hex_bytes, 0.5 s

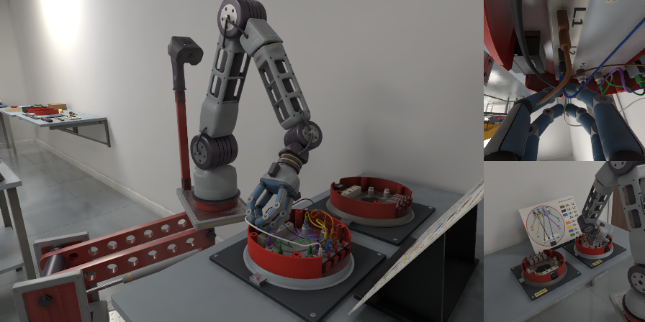R 35 334 659, -47 65 -59, 74 -8 -67, 2, tips 18 -9 147, 18 9 148, -18 8 147, -18 -8 146. Base. Camera 414, -1 27 96, 100 2 0

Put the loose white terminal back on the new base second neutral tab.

800800800800800800FF38067F280B80082F8098007E8801800812801800800800
